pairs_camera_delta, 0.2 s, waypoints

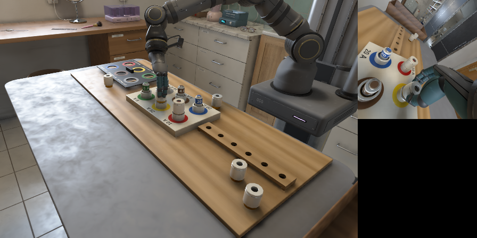R -53 -83 757, -5 86 52, 11 52 -85, 27, tips 13 18 104, 20 57 105, 5 58 105. Base. Camera 408, 4 -86 -52

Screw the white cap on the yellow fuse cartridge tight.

position x=+0 y=+0 z=+1 rotation rx=-1.7 ry=+32.5 rz=+19.6 grip=-15 thumb thumb_x=+1 thumb_y=+14 thumb_z=-3 index index_x=-1 index_y=-6 index_z=-2 middle middle_x=+0 middle_y=-6 middle_z=-2 | base forward=+0 left=+0 turn_left=+0.0
